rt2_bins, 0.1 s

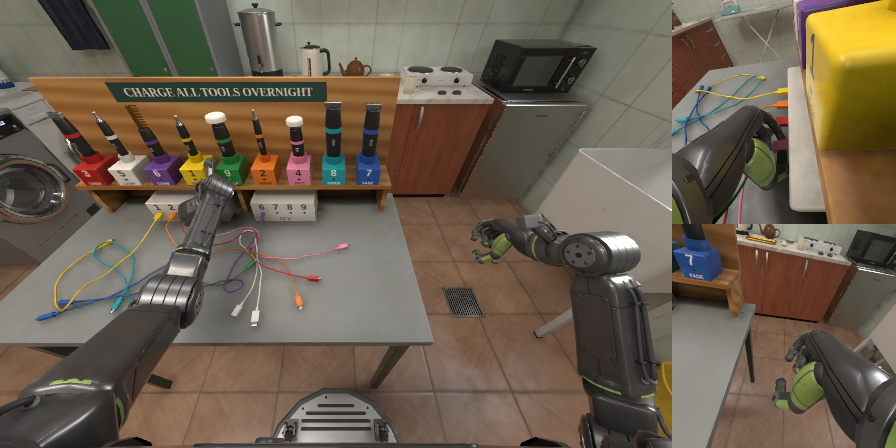R 446 -339 114, 17 43 -89, 96 -28 5, 17, tips 17 25 107, 17 69 107, 6 44 74, -10 40 66, -21 39 60. L 640 446 34, 43 17 -89, 31 -95 -3, 4, tips 13 -34 106, 18 -62 109, 7 -45 63, -10 -43 56, -22 -42 51. Base. Head 0 46. Camera 99 -2 556, 70 0 -72, 0 -100 0

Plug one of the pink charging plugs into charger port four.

0 128 128 128 128 128 128 209 128 128 128 128 128 128 128 128 128 128 128 128 128 128 128 128 128 128 128 128 128 255 128 128 128 128 128 128 128 128 128 128 128 128 128 128 128 128 128 128 128 128
